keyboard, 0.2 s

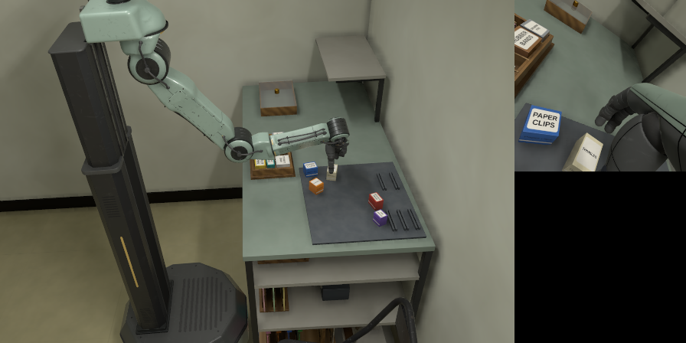R 240 1098 1462, 0 100 0, 25 0 97, 75, tips 19 9 149, 31 103 150, 9 103 150, -14 49 79. Base. Camera 1178, -3 61 79, 100 5 0

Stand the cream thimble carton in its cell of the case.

> a1 f8 x1 index 0 -1 0 middle 0 -1 0
